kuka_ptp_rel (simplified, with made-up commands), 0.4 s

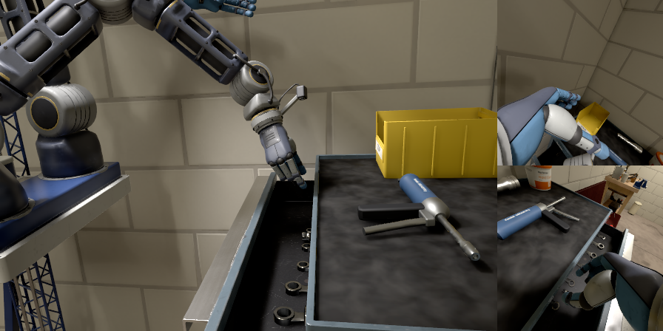R joints -44 45 -24 93 -25 37 147, 764 52 995, 45 25 -86, 4 -97 -26, 23, tips 12 15 105, 13 64 106, 6 37 63, -8 34 56. L joints -6 -19 -8 132 49 -11 30, 635 159 1346, 82 -46 -34, -48 -87 2, 81, tips 13 10 103, 18 -89 104, 3 -89 105, -11 -90 102. Torso joints 600. Camera 809 -698 1235, -19 94 -27, 98 18 -7

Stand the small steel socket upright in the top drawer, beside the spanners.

R: PTP_REL {A1 1.17, A2 3.29, A3 2.06, A4 -0.63, A5 -2.62, A6 -0.70, A7 5.89}
R: GRIP(22.8)
L: PTP_REL {A1 0.40, A2 -0.03, A3 0.32, A4 -0.14, A5 0.30, A6 0.23, A7 -0.25}
SET_torso({t1 -1.0})
